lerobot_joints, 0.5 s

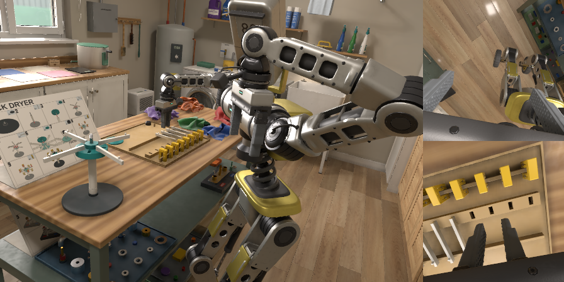R joints 91 113 -94 119 -91 88 -128, 239 -492 143, 0 1 -100, 72 69 1, 24. L joints 26 124 20 131 -34 101 -136, 198 277 388, 0 0 -100, 0 -100 0, 110. Torso joints 411. Base. Camera 478 857 631, -31 -88 -37, -95 29 11
{"right_j1.pos": 91.5, "right_j2.pos": 113.3, "right_j3.pos": -93.5, "right_j4.pos": 119.2, "right_j5.pos": -91.1, "right_j6.pos": 88.2, "right_j7.pos": -127.9, "right_grip.pos": 22, "left_j1.pos": 26.2, "left_j2.pos": 123.9, "left_j3.pos": 20.4, "left_j4.pos": 130.7, "left_j5.pos": -33.6, "left_j6.pos": 100.6, "left_j7.pos": -135.5, "left_grip.pos": 100, "t1.pos": 410.9, "forward.pos": 0.0, "left.pos": 0.0, "turn_left.pos": 0.0}

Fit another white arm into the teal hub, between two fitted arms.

{"right_j1.pos": 91.1, "right_j2.pos": 120.7, "right_j3.pos": -102.8, "right_j4.pos": 106.7, "right_j5.pos": -94.1, "right_j6.pos": 79.0, "right_j7.pos": -148.8, "right_grip.pos": 22, "left_j1.pos": 26.2, "left_j2.pos": 123.9, "left_j3.pos": 20.4, "left_j4.pos": 130.7, "left_j5.pos": -33.6, "left_j6.pos": 100.6, "left_j7.pos": -135.5, "left_grip.pos": 100, "t1.pos": 410.9, "forward.pos": 0.0, "left.pos": 0.0, "turn_left.pos": 0.0}
